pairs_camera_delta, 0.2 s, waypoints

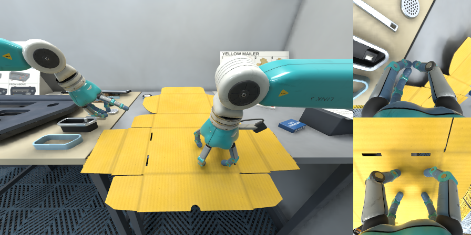R 98 99 346, -1 73 68, -70 49 -53, 64, tips 0 -39 123, 39 0 123, 0 39 123, -38 0 123. L -262 -21 457, 24 59 77, 14 -81 57, 7, tips 0 10 123, 10 0 123, 0 -10 124, -97 0 107. Base. Head 0 29. Camera 1089, 0 -88 -48

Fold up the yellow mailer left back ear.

R: position x=+0 y=+9 z=+5 rotation rx=+8.5 ry=+0.0 rz=+0.5 grip=+2 thumb thumb_x=+0 thumb_y=+0 thumb_z=+0 index index_x=+0 index_y=+0 index_z=+2 middle middle_x=+0 middle_y=+1 middle_z=+1 ring ring_x=-5 ring_y=+0 ring_z=+1 | L: position x=+0 y=+4 z=+15 rotation rx=+2.9 ry=+4.4 rz=-0.4 grip=+1 index index_x=+0 index_y=+0 index_z=+0 middle middle_x=+0 middle_y=+0 middle_z=+0 ring ring_x=-1 ring_y=+0 ring_z=-1 | head pan=-0.1 tilt=+0.0
